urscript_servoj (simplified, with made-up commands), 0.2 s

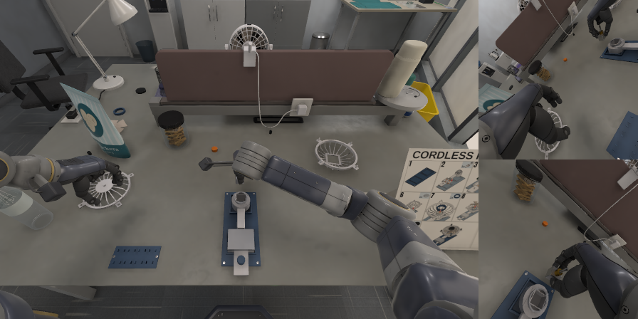R joints 17 57 -76 95 23 -88 63, 512 -3 96, 1 1 -100, 100 5 1, 16, tips 15 32 124, 23 63 125, 6 63 125, -10 41 57, -22 41 51. L joints 88 54 -63 112 72 -89 -15, 410 345 172, 0 0 -100, -91 42 0, 50, tips 15 -14 124, 23 -79 125, 6 -79 125, -10 -40 66, -21 -39 59. Torso joints 515. Base. Head 0 48. Camera 112 1 625, 67 0 -74, 0 -100 0
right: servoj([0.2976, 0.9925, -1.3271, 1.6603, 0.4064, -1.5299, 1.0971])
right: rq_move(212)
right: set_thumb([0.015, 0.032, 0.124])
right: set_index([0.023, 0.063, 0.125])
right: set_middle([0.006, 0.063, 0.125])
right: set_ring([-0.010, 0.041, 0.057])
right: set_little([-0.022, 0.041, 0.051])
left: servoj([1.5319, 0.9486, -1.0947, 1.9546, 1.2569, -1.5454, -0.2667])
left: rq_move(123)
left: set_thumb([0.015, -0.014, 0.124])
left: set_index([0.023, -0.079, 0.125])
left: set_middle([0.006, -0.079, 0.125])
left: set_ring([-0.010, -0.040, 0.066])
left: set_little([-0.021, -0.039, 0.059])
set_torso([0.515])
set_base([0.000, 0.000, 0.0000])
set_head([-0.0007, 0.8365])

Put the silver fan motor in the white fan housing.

right: servoj([0.3043, 0.9544, -1.3561, 1.7871, 0.3618, -1.6668, 1.1933])
right: rq_move(251)
right: set_thumb([0.018, 0.056, 0.114])
right: set_index([0.021, 0.049, 0.120])
right: set_middle([0.006, 0.051, 0.120])
right: set_ring([-0.011, 0.042, 0.056])
right: set_little([-0.022, 0.042, 0.051])
left: servoj([1.5301, 0.9510, -1.0931, 1.9542, 1.2580, -1.5461, -0.2649])
left: set_little([-0.022, -0.039, 0.059])
set_head([-0.0029, 0.8363])
